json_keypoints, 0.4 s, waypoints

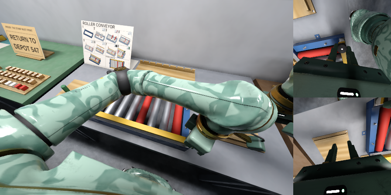R 399 -243 157, 1 -1 -100, 0 100 -1, 33. L 311 -95 117, 1 0 -100, -91 42 -1, 27. Base. Head 17 52. Camera 178 22 467, 59 18 -78, 30 -95 0
{"right": {"points": [398.5, -242.7, 276.7, 399.4, -270.0, 156.8, 399.6, -216.6, 156.5]}, "left": {"points": [309.8, -95.3, 237.1, 289.9, -85.2, 116.9, 332.4, -105.1, 117.4]}, "base": [0.0, 0.0, 0.000], "head": [0.302, 0.902]}

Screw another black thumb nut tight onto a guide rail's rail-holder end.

{"right": {"points": [398.4, -242.8, 276.6, 399.3, -270.2, 156.8, 399.5, -216.8, 156.5]}, "left": {"points": [309.6, -96.2, 238.7, 279.3, -95.1, 118.4, 342.2, -96.2, 119.0]}, "base": [-0.1, -0.1, 0.000], "head": [0.300, 0.902]}
